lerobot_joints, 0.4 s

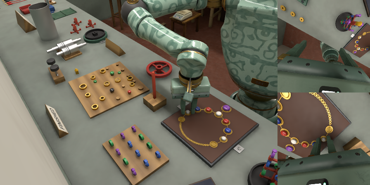R joints 98 41 -97 115 115 -100 71, 443 -159 892, 1 0 -100, 57 -82 0, 21. L joints 121 51 -90 108 153 -127 104, 457 242 1087, 0 0 -100, 0 -100 0, 110. Torso joints 273. Base. Camera 944 49 1450, -58 -47 -66, -57 82 -8
{"right_j1.pos": 97.5, "right_j2.pos": 41.4, "right_j3.pos": -96.6, "right_j4.pos": 115.4, "right_j5.pos": 115.1, "right_j6.pos": -100.2, "right_j7.pos": 70.9, "right_grip.pos": 19, "left_j1.pos": 120.9, "left_j2.pos": 51.3, "left_j3.pos": -89.6, "left_j4.pos": 108.1, "left_j5.pos": 152.9, "left_j6.pos": -127.0, "left_j7.pos": 103.8, "left_grip.pos": 100, "t1.pos": 273.1, "forward.pos": 0.0, "left.pos": 0.0, "turn_left.pos": 0.0}

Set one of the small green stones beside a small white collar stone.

{"right_j1.pos": 99.6, "right_j2.pos": 41.6, "right_j3.pos": -96.4, "right_j4.pos": 115.9, "right_j5.pos": 117.6, "right_j6.pos": -101.3, "right_j7.pos": 71.7, "right_grip.pos": 19, "left_j1.pos": 120.9, "left_j2.pos": 51.3, "left_j3.pos": -89.6, "left_j4.pos": 108.1, "left_j5.pos": 152.9, "left_j6.pos": -127.0, "left_j7.pos": 103.8, "left_grip.pos": 100, "t1.pos": 273.1, "forward.pos": 0.0, "left.pos": 0.0, "turn_left.pos": 0.0}
